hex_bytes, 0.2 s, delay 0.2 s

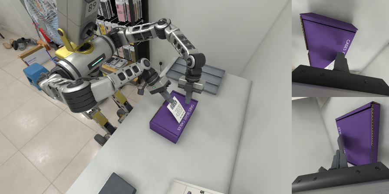R 94 532 395, 61 67 -42, -56 74 38, 0. L 188 571 420, -3 95 -30, 84 -14 -53, 0. Base. Camera 702, -3 78 62, 100 4 0

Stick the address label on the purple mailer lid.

8048F584D800800800FFF75E7F7856800800800FFF800800800
